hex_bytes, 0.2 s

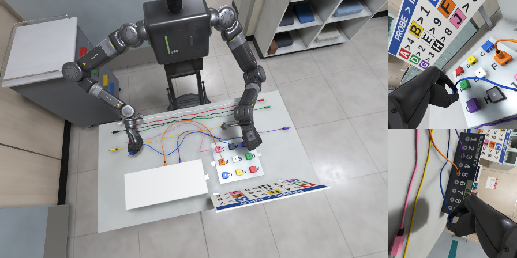R -389 928 233, -49 54 -69, 82 0 -58, 2, tips 14 36 124, 15 61 126, 6 44 64, -10 42 57, -22 42 52. L 249 894 248, 23 97 3, -27 4 96, 3, tips 15 -34 125, 16 -59 126, 7 -45 64, -10 -42 57, -22 -41 51. Base. Camera 1003, -4 93 36, 100 5 0

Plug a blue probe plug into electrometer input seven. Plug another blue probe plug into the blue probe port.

8358E079B672814713FFF8008008008008008008008008008008008008008008009136F37867F39B27BFFFF800800800800800800800800800800800800800800800800800800
